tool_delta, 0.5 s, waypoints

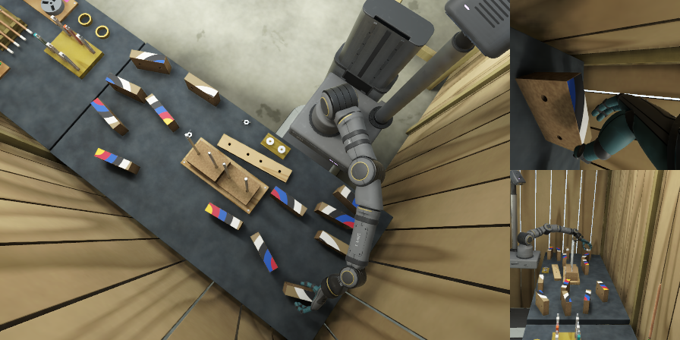R 163 1190 -197, -62 76 16, -25 0 -97, 55, tips 13 6 105, 18 73 105, 4 73 105. Base. Camera 1296, 0 98 19, 100 0 0

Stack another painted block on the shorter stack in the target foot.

R516502518500501499489t500505500i500493500m500493500 B500500500
